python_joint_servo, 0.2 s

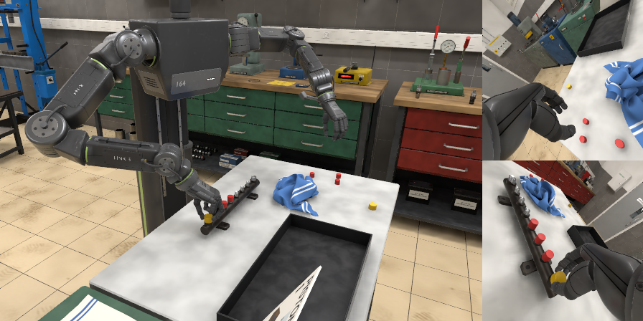R joints 11 57 -46 119 46 -45 -1, 379 -170 59, 0 -1 -100, 64 77 -1, 15, tips 13 24 104, 20 51 105, 5 53 105, -9 36 47, -18 35 43. L joints 100 95 -126 124 56 -35 29, 404 361 173, 0 0 -100, -97 26 0, 30, tips 13 -18 104, 18 -61 105, 4 -61 105, -10 -61 102, -23 -62 92. Torso joints 817. Base. Camera 1074 -710 603, -66 63 -40, 69 73 1
right.servo_j([0.189, 0.992, -0.806, 2.079, 0.797, -0.786, -0.012])
right.gripper.move(0.015)
right.move_thumb(0.013, 0.024, 0.104)
right.move_index(0.020, 0.051, 0.105)
right.move_middle(0.005, 0.053, 0.105)
right.move_ring(-0.009, 0.036, 0.047)
right.move_little(-0.018, 0.035, 0.043)
left.servo_j([1.746, 1.662, -2.192, 2.169, 0.979, -0.613, 0.502])
left.gripper.move(0.030)
left.move_thumb(0.013, -0.018, 0.104)
left.move_index(0.018, -0.061, 0.105)
left.move_middle(0.004, -0.061, 0.105)
left.move_ring(-0.010, -0.061, 0.102)
left.move_little(-0.023, -0.062, 0.092)
torso.move(0.817)
base.move(0.000, 0.000, 0.000)

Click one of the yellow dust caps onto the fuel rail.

right.servo_j([0.192, 0.999, -0.801, 2.094, 0.800, -0.797, -0.003])
right.gripper.move(0.002)
right.move_thumb(0.013, 0.032, 0.102)
right.move_index(0.019, 0.048, 0.104)
right.move_middle(0.005, 0.047, 0.103)
right.move_little(-0.018, 0.034, 0.043)
left.servo_j([1.746, 1.665, -2.190, 2.171, 0.979, -0.615, 0.500])
